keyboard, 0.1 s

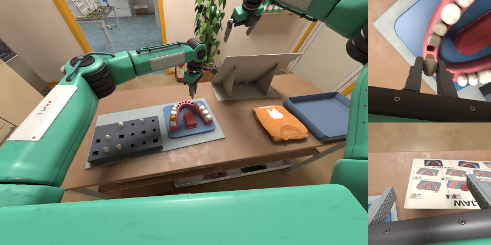R 259 205 706, 2 91 42, 95 -15 28, 110. L 46 411 529, 1 100 1, -53 1 -85, 21. Base. Camera 546, 0 78 62, 100 0 0

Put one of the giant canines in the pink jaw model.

L> f9 x21
